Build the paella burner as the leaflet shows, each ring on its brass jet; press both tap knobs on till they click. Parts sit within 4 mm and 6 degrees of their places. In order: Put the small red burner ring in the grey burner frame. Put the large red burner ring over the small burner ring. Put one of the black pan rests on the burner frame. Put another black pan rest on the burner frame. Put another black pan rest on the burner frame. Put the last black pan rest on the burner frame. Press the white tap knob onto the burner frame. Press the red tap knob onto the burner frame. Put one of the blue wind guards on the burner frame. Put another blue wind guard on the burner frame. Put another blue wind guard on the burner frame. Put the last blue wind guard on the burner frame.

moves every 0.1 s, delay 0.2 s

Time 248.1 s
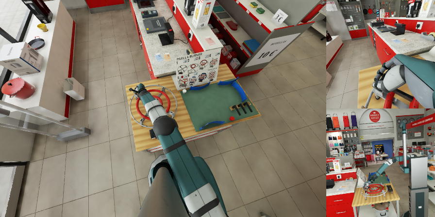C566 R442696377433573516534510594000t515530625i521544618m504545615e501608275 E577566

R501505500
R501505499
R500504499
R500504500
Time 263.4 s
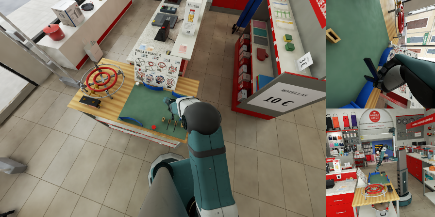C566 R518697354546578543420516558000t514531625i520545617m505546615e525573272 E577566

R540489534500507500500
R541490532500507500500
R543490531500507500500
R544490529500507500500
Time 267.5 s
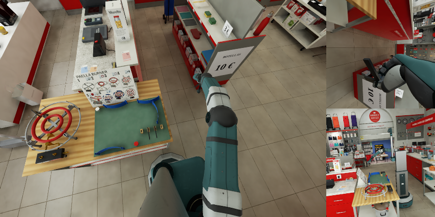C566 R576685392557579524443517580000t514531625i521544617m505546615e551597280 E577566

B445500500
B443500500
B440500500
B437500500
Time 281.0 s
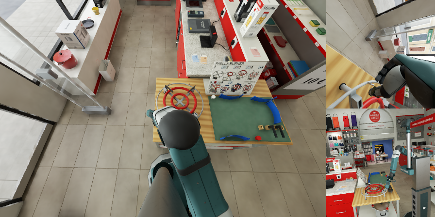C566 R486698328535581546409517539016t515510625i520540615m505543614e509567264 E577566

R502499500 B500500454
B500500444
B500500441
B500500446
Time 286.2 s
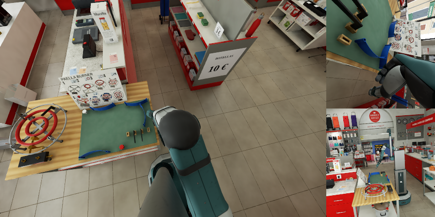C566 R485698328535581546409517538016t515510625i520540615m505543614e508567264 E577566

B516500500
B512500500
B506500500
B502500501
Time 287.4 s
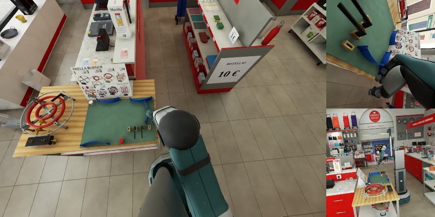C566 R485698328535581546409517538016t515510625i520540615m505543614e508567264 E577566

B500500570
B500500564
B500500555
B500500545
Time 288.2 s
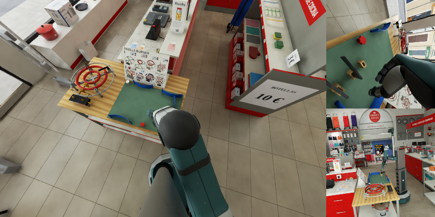C566 R486698328535581546409517538016t515510625i520540615m505543614e509567264 E577566

hold
hold
R501513497501501501500
R503526495502501502500
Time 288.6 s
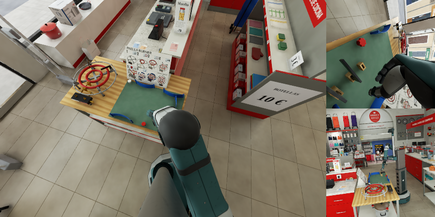C566 R486698328535581546409517539016t515510625i520540615m505543614e508567264 E577566

R503528496
R501525498
R500522499
R500519499
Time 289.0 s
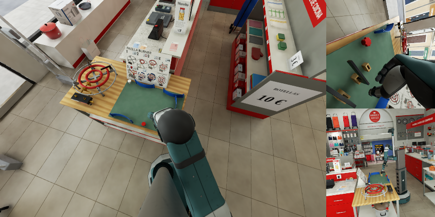C566 R487706326534581547409515540016t515510625i520540615m505543614e507574267 E577566

R502514499
R504509499
R504505499500500500500
R503502499
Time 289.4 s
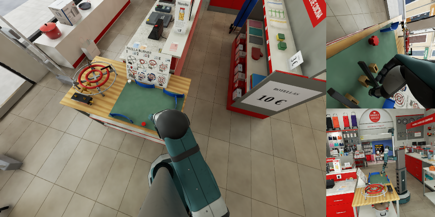C566 R487715326534581547409515540016t515510625i520540615m505543614e506581270 E577566

R502500499500500500500
Ri501501501
Ri501502502
hold
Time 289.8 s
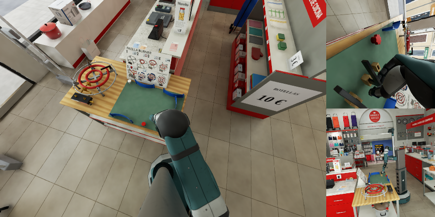C566 R488716326535581547410515540017t515510625i520541615m505543614e506582271 E577566

hold
Ri500500499
Rt499520501i500499499
Rt499526498
Rt501526497
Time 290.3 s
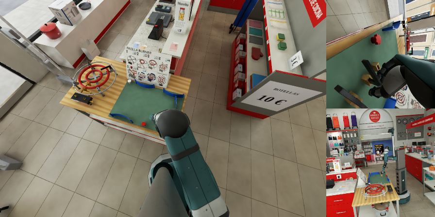C566 R488716326535581547410515540017t515511625i521542617m505543614e506582271 E577566

Rt503527493i499499499
Rt503530490i499497498
Rt503531488i499495496m500496497
Ri500491494m500493495
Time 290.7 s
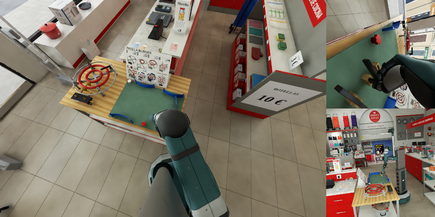C566 R488716326535581547410515540001t514529625i521544617m505545615e506582271 E577566

Ri500488492m501489493
Rt503529488i500487493m502488492
Ri500488493
hold
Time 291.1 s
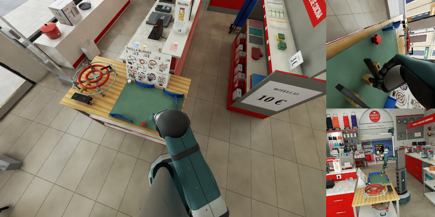C566 R489716326535581547410515540000t514531625i520545617m504547616e506582271 E577566

hold
R499494500
R499487500
R499480500
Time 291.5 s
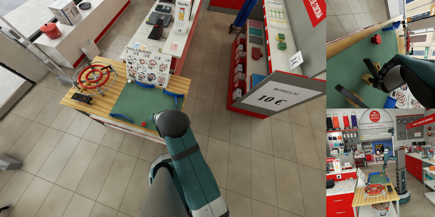C566 R489716326535581547410516540000t514530625i520544617m504545616e506582271 E577566

R500476500499501501500
R498476499493509505500
R497479496485517509500
R496482495482522511500
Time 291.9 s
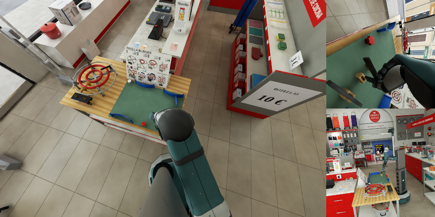C566 R488707326535582545410515542000t515530625i520544617m505545615e508575268 E577566

R495487494481525511500
R494491494480527510500
R494492495481527508500
R494493495482528507500
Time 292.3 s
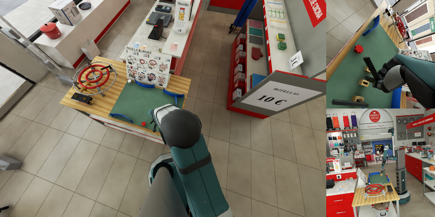C566 R486701322530595509427516566000t515530625i520544617m505544615e509567265 E577566

R495493495482529505500
R495493496483529504500
R495494497484530503500
R495494498484530501500
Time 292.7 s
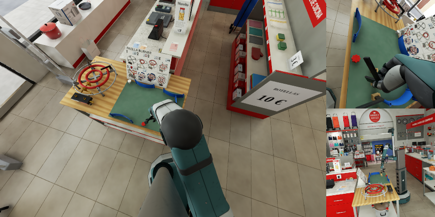C566 R483698318514594469463534586000t515530625i520544617m505544615e510567264 E577566

R495494499485530499500
R495494499486531498500
R496494499486531497500
R497493501487531495500
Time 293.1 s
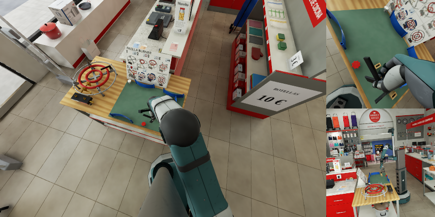C566 R480696316496585448498552585000t515530625i520544617m505544615e509569265 E577566

R498494502488530494500
R498494502488530492500
R499494502489531490500t504530488i500496498m500498498
R500494502489531489500t503530488i500494496m500497497
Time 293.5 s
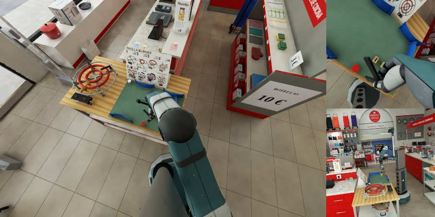C566 R478692317476575439539565565000t515530625i520544617m505544615e508573268 E577566

R500493503490529488500t502530488i499490494m501496495
R501493504491529486500t501528488i499486491m501493493
R502493504491529485500t500528488m499489491
R503493503492528483500i497486491m500488492
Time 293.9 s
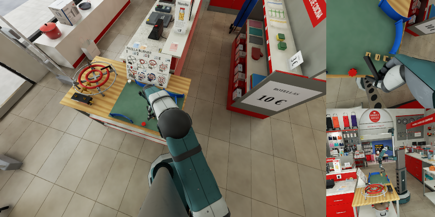C566 R478689318459572443576561522000t514532624i521546618m505547615e507582271 E577566

R504493503492528482500
R504493504493526481500
R505493504494524480500
R505494503495520483500
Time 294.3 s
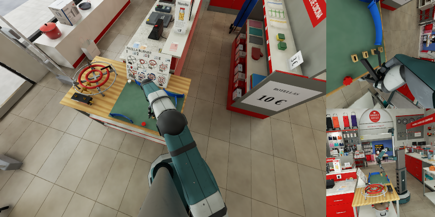C566 R479687320457576452590541485000t514530624i521544617m505546615e506589273 E577566

R504496501497514487500
R502497500498507493500
R501499500
hold
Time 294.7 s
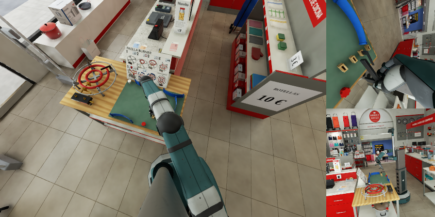C566 R481685321463583458589519459000t514530624i521544617m505546615e505600276 E577566

hold
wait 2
B500500497
B500500487
B500500472
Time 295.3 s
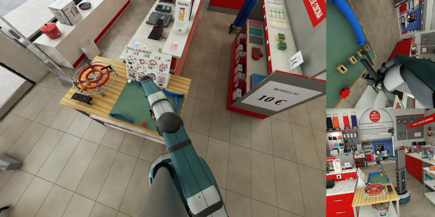C566 R481685321463583457589518459000t514530624i521544617m505546615e506601276 E577566

R502499500 B500500457
R503499501500501500500 B500500445
B500500436
B500500431
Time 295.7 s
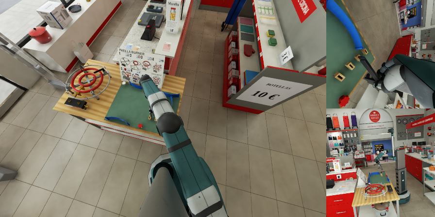C566 R481684321463583457589518459000t514530624i521544617m505546615e508601276 E577566

B500500428
R501500499 B500500429
B500500434
B500500442
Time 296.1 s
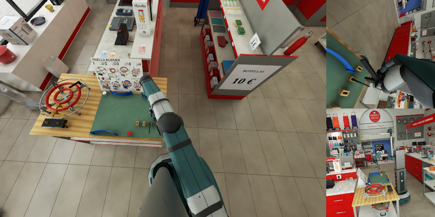C566 R481684322463583457589518458000t514530624i521544617m505546615e506601276 E577566

B500500452
B500500466
R498499499 B500500481
hold
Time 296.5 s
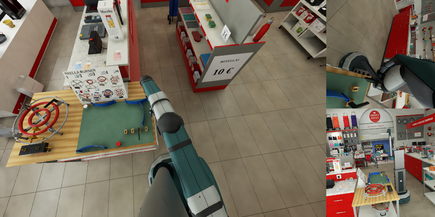C566 R482685322463583457589518458000t514530624i521544617m505546615e506601276 E577566

R497499499 B497500499
B493500501
B488500501
R499500499500500500500 B484500501
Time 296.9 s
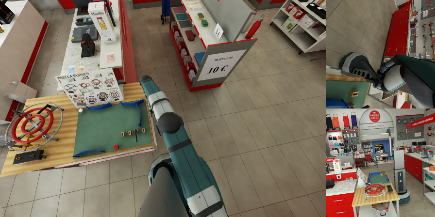C566 R481684321463583457589518458000t514530624i521544617m505546615e505601276 E577566

B480500500
B477500500
B473500500
B469500500
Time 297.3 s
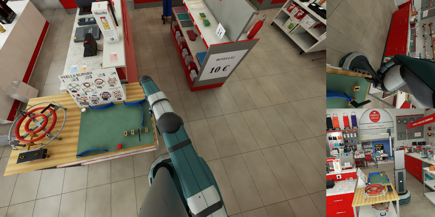C566 R481685321464583457589518458000t514530624i521544617m505546615e505601276 E577566

B464500499
B460500499
B457500500
B455500500
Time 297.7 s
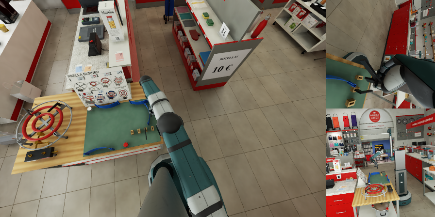C566 R481685321464583457589518458000t514530624i521544617m505546615e505601276 E577566

B451500500
B447500500
B445500500
B442500500
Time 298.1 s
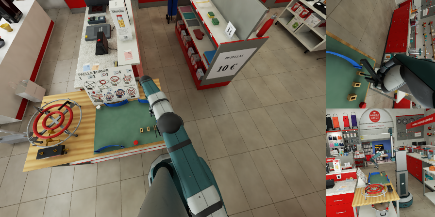C566 R481685321463583457589518458000t514530624i521544617m505546615e505601276 E577566

B440500499
B438500499
B435500500
B433500500
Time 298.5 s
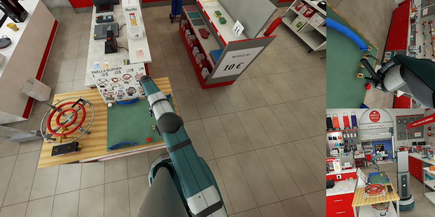C566 R481685321464583457589518458000t514530624i521544617m505546615e505601276 E577566

B431500500
B430500499
B428500499
B427500500
